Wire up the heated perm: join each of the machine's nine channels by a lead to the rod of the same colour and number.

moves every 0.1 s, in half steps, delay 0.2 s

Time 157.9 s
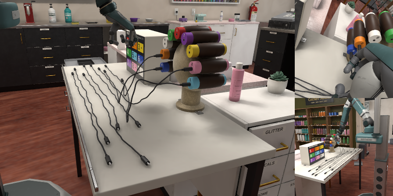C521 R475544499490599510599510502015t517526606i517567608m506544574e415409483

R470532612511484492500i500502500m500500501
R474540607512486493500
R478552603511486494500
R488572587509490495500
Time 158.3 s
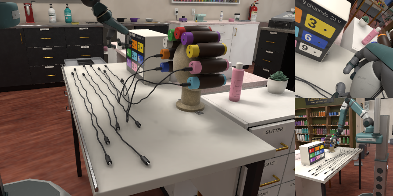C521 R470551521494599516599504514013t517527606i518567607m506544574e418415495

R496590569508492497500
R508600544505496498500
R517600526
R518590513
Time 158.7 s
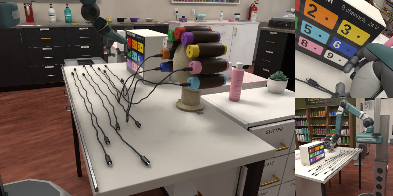C521 R468565535495598520598501519014t517527606i518567607m506544575e426431507

R514576507
R512556503
R510538502
R506520501
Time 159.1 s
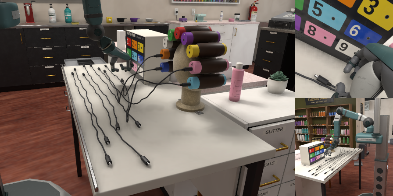C521 R472583538495598521598501520014t517527606i518567607m506544575e433446510

hold
hold
hold
hold
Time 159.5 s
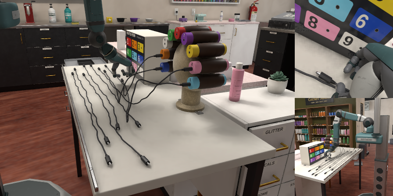C521 R473586538496598521598500520014t517527606i518567607m506544575e434449511

R498506514500496500500
R494516528500494500500
R492528532500494500500
R494536526500494500500
R498534514
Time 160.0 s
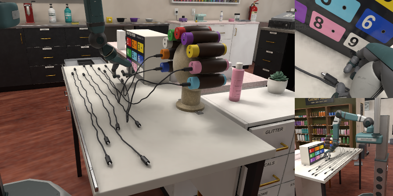C521 R472589542495598521597500523014t517527606i518567607m506544575e433452513

R499524506
R499512502
hold
hold
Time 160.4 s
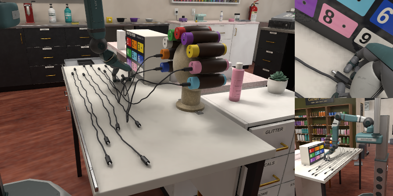C521 R472594544495598521597500524014t517527606i518567607m506544575e434457515

Rt501504501i500496501
hold
Ri500496501
Rt500503500i500495500
Ri501495500
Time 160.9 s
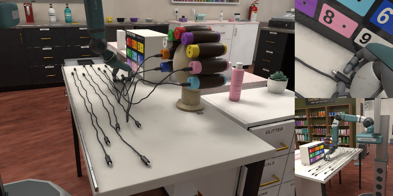C521 R472594544495598521597500524009t518530606i518564608m506544575e434457515

Rt500502500i501495500
Rt500497500i501495500
Ri500495500
Rt500503499i500497498m500500499
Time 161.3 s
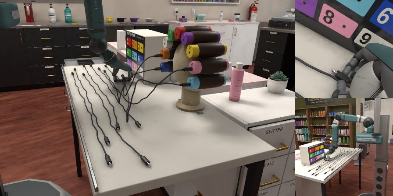C521 R472594544495598521597500524005t518531606i519559608m506544575e434457515

Rt501514495i502490494m500500497
Rt502523489i504483488
Rt503525486i504480486m500500497
Rt503524486m500500497
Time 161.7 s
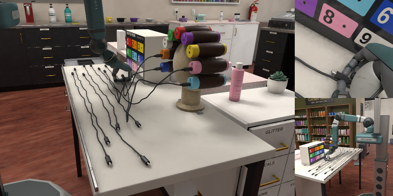C521 R471594544495598521597500524002t518533605i519555606m506544573e434457515

R500498500i504480487m500500497
R500490500m500500497
R500482500t503524485i504479486m500500497
R500472500t503521487i504481488m500500497
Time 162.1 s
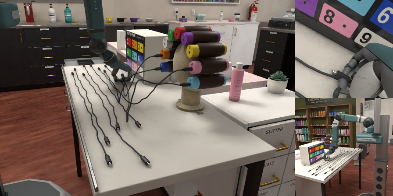C521 R471594544495598521597500524000t518535606i519555606m506544569e434456515

R500464500t502518490i503484490m500500497
R500462500t502514493i502487493m500500497
R500466500t502512494i502488494m500500497
R500476500
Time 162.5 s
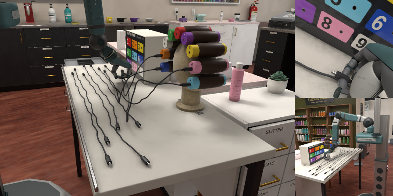C521 R471587544495598521597500524000t517535606i519556608m506544565e432450514

R500486500
Rm500501499
hold
hold
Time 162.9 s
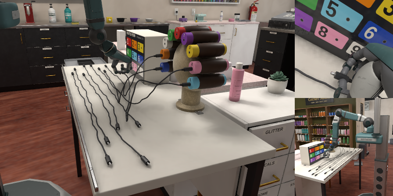C521 R472584544495598521597500524000t517535606i521556608m506545563e431447514

R495502515503498499500
R489502532504498500500
R480502552506496501500
R476502566508496502500
